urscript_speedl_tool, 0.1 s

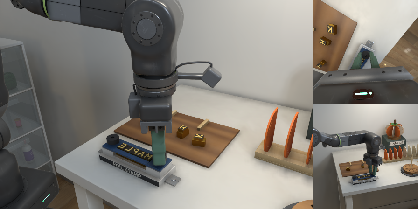R -7 292 412, 0 100 0, -3 0 -100, 24. Camera 1144, -2 43 90, 100 4 0

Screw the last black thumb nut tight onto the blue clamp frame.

speedl(in_tool([0.000, 0.000, 0.000, 0.00, 0.00, 0.00]), a=5)
rq_move(255)
